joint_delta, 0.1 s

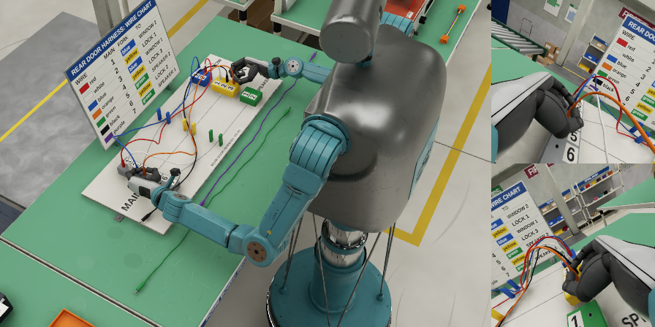R joints 5 19 -3 89 66 -21 28, 545 -234 69, 52 78 -35, 84 -55 1, 0, tips 18 34 107, 19 54 109, 6 43 75. L joints 11 21 -8 82 70 -19 26, 574 233 68, 51 -79 -34, -84 -54 -1, 0, tips 17 -35 107, 19 -56 108, 6 -44 74. Torso joints 392. Base. Camera -252 1070 1443, 32 -56 -77, -87 -49 -1

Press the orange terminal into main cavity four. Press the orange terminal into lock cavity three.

R501502492490516510485501t502512493i502491492m500500497 L502501492489522510479501t502485491i503513491m500500497 B500500500
